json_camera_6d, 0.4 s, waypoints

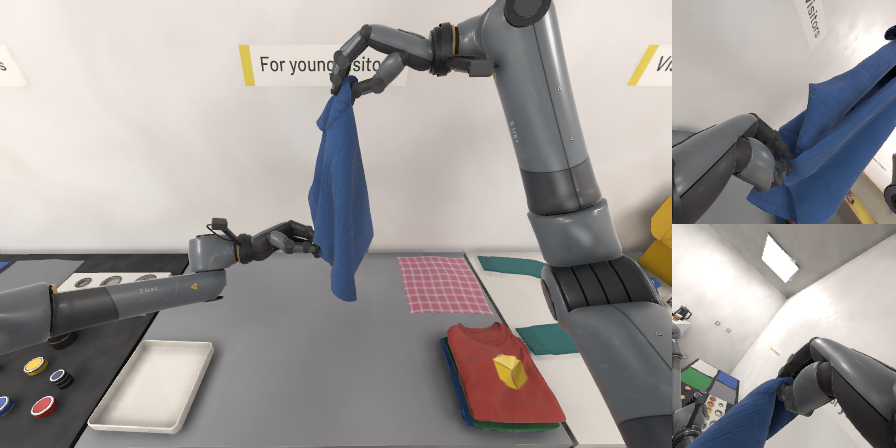R 13 -211 428, -69 52 51, -70 -66 -27, 0, tips 16 44 121, 24 57 124, 6 57 124, -13 52 121. L -45 47 579, 92 30 -26, -38 54 -75, 0, tips 16 -44 121, 24 -57 124, 6 -56 123, -13 -52 121. Base. Head 0 35. Camera 1466, 0 -82 -58
{"right": {"position": [0.013, -0.211, 0.428], "rotation": [-0.196, 0.541, -0.818, -0.699, -0.662, -0.270], "gripper": 0.000, "thumb": [0.016, 0.044, 0.121], "index": [0.024, 0.057, 0.124], "middle": [0.006, 0.057, 0.124], "ring": [-0.013, 0.052, 0.121]}, "left": {"position": [-0.045, 0.047, 0.579], "rotation": [0.088, -0.790, -0.607, -0.383, 0.536, -0.753], "gripper": 0.000, "thumb": [0.016, -0.044, 0.121], "index": [0.024, -0.057, 0.124], "middle": [0.006, -0.056, 0.123], "ring": [-0.013, -0.052, 0.121]}, "base": [0.000, 0.000, 0.000], "head": [0.001, 0.612]}

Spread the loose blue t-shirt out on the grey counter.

{"right": {"position": [0.024, -0.205, 0.426], "rotation": [-0.280, 0.514, -0.811, -0.692, -0.693, -0.200], "gripper": 0.000, "thumb": [0.021, 0.069, 0.107], "index": [0.022, 0.038, 0.116], "middle": [0.006, 0.046, 0.120], "ring": [-0.013, 0.052, 0.121]}, "left": {"position": [-0.059, 0.044, 0.572], "rotation": [0.101, -0.800, -0.592, -0.207, 0.565, -0.799], "gripper": 0.000, "thumb": [0.021, -0.071, 0.106], "index": [0.022, -0.037, 0.115], "middle": [0.006, -0.049, 0.120], "ring": [-0.013, -0.052, 0.121]}, "base": [0.000, 0.000, 0.001], "head": [0.001, 0.614]}
